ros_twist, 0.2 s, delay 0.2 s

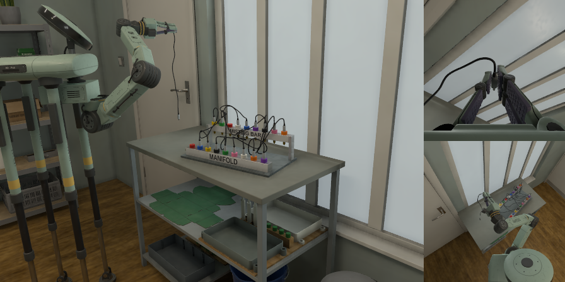R 586 240 1388, 91 42 -4, 27 -51 82, 11. Base. Camera 706 -1586 1313, 3 96 -27, 100 -4 -4

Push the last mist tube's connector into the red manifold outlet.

twist: {linear: {x: 0.000, y: 0.000, z: 0.000}, angular: {x: 0.00, y: 0.00, z: 0.00}}
gripper: {position: 0.000}
cmd_vel: {linear: {x: 0.000, y: 0.000}, angular: {z: 0.00}}
